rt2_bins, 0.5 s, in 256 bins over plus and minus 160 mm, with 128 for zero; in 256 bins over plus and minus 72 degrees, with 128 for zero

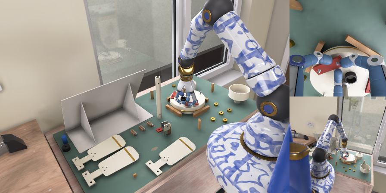R 505 -76 87, -1 -4 -100, 100 1 -2, 21, tips 0 -21 133, 12 7 129, -18 11 133. Base. Camera -172 625 733, 72 -47 -52, -58 -81 -8

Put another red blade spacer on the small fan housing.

0 128 128 122 128 128 128 243 128 128 128 128 128 128 128 128 128 128 128 128
